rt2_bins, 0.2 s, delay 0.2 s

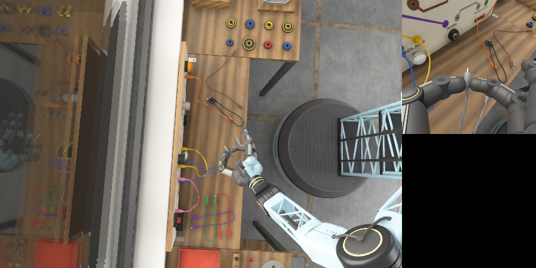R 675 66 143, 47 -62 -63, -77 -64 6, 4, tips 0 -17 158, 30 95 176, 0 10 161, -30 95 177. Base. Camera 793 118 1467, 0 -9 -100, -100 -3 1

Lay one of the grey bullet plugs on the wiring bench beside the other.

0 128 124 114 126 129 105 255 128 127 129 128 128 128 128 130 130 128 127 128 128 128 128
